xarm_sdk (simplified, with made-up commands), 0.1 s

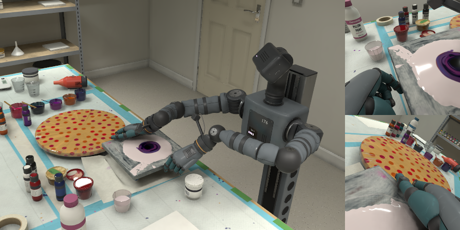R 547 -317 40, 20 -14 -97, 28 -94 19, 0, tips 64 96 80, 23 80 105, 5 84 111, -13 78 106, -31 69 91. L 482 -81 59, -3 -48 -88, -100 3 2, 37, tips 16 -11 124, 15 -83 126, 6 -44 74, -10 -40 66, -22 -39 60. Camera 1196 814 873, -54 -70 -46, -80 60 4
right.set_servo_cartesian([546.9, -316.7, 40.0, 168.9, -8.7, 18.1])
right.set_gripper_position(0)
right.move_thumb(64.3, 95.6, 79.9)
right.move_index(23.5, 79.7, 105.2)
right.move_middle(4.7, 83.7, 110.7)
right.move_ring(-13.3, 78.5, 105.5)
right.move_little(-31.3, 69.1, 91.2)
left.set_servo_cartesian([482.2, -80.9, 59.1, 178.7, -28.8, -91.0])
left.set_gripper_position(331)
left.move_thumb(15.7, -11.0, 123.7)
left.move_index(15.4, -83.2, 125.9)
left.move_middle(6.2, -43.6, 74.4)
left.move_ring(-9.5, -40.0, 65.9)
left.move_little(-21.7, -38.9, 59.6)

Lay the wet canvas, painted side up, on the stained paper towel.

right.set_servo_cartesian([546.4, -317.1, 24.3, 166.5, -7.9, 18.4])
right.move_thumb(64.5, 95.3, 79.7)
right.move_index(23.5, 79.8, 104.2)
right.move_middle(4.7, 83.8, 110.7)
right.move_ring(-12.9, 78.9, 105.4)
right.move_little(-31.5, 69.1, 91.2)
left.set_servo_cartesian([481.7, -79.3, 43.0, 178.8, -23.3, -91.1])
left.set_gripper_position(330)
left.move_thumb(16.7, -11.0, 124.7)
left.move_index(15.9, -83.2, 126.0)
left.move_middle(6.2, -43.6, 74.5)
left.move_ring(-9.6, -39.9, 65.8)
left.move_little(-21.5, -39.3, 59.2)
